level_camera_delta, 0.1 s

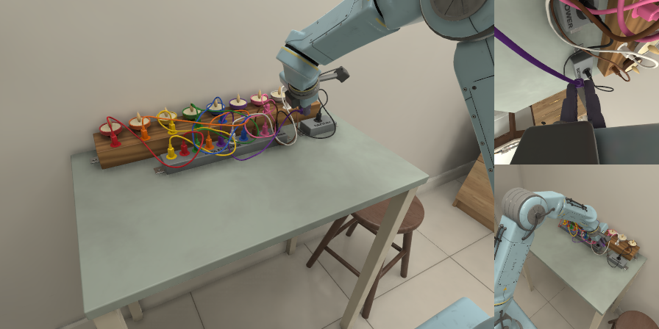R 156 347 706, 23 84 48, -50 -33 80, 11. Base. Camera 1244, 1 60 80, 100 -2 0

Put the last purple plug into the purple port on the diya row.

R485477504498517521489 B500500500
